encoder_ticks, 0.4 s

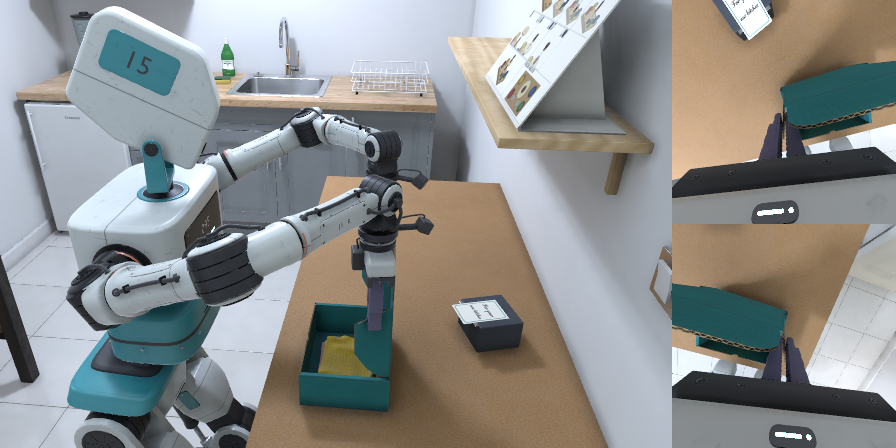R joints 120 24 -107 80 117 -91 42, 504 -125 1034, 0 -1 -100, 17 -99 1, 7. L joints 114 25 -98 80 111 -97 47, 503 121 1035, 0 1 -100, -14 -99 -1, 7. Torso joints 312. Base. Camera 520 -949 1673, -9 88 -47, 99 11 0
3415,2318,827,2953,3384,1007,2530,7,3347,2327,937,2955,3309,947,2578,7,312,0,0,2048

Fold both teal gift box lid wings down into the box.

3426,2294,812,2944,3406,1019,2717,8,3353,2309,930,2951,3321,958,2769,8,311,0,0,2048
